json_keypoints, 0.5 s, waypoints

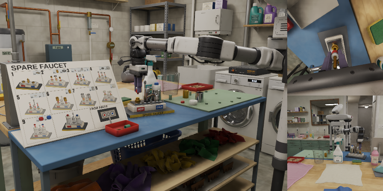R 686 439 979, -1 0 -100, 99 -15 -1, 20. Base. Camera -339 1082 1208, 82 -54 -21, -55 -84 1
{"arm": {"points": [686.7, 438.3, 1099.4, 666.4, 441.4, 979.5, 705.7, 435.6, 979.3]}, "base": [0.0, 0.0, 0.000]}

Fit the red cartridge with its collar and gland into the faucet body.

{"arm": {"points": [686.7, 439.8, 1088.8, 675.9, 441.5, 968.8, 696.1, 438.5, 968.7]}, "base": [-0.1, -0.1, 0.000]}
